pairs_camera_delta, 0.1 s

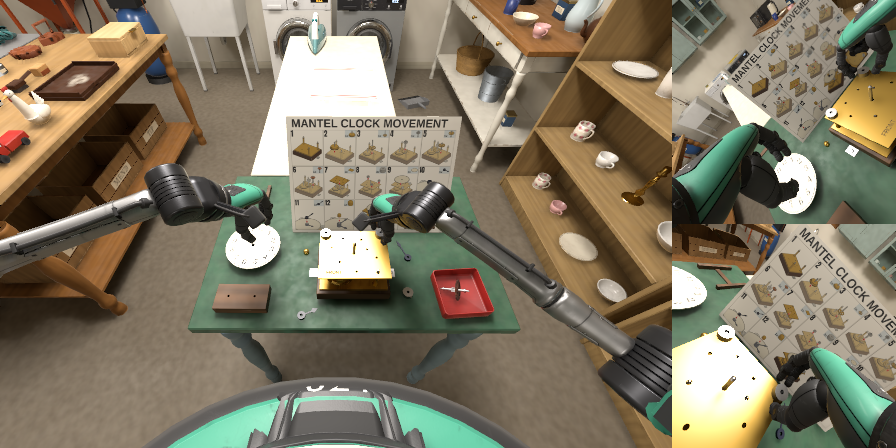R 104 19 649, 1 62 79, -25 -76 60, 30, tips 15 24 124, 24 69 125, 6 69 125, -10 41 62, -22 40 55. L -162 8 576, 0 61 79, -34 74 -58, 34, tips 15 -22 125, 23 -71 126, 6 -71 125, -10 -40 66, -22 -39 59. Base. Head 0 52. Camera 1489, 0 -62 -78

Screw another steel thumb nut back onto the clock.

R: position x=+0 y=+0 z=+0 rotation rx=+0.0 ry=-17.8 rz=-21.7 grip=+1 thumb thumb_x=+0 thumb_y=+0 thumb_z=+0 index index_x=+0 index_y=+0 index_z=+0 middle middle_x=+0 middle_y=+0 middle_z=+0 ring ring_x=+0 ring_y=+1 ring_z=+2 little little_x=+0 little_y=+0 little_z=+1 | L: position x=+0 y=+0 z=+0 grip=-1 thumb thumb_x=+0 thumb_y=+0 thumb_z=+0 middle middle_x=+0 middle_y=+0 middle_z=+0 ring ring_x=+0 ring_y=+0 ring_z=+0 little little_x=+0 little_y=+0 little_z=+0 | base forward=+0 left=+0 turn_left=+0.0 | head pan=-0.1 tilt=-0.1
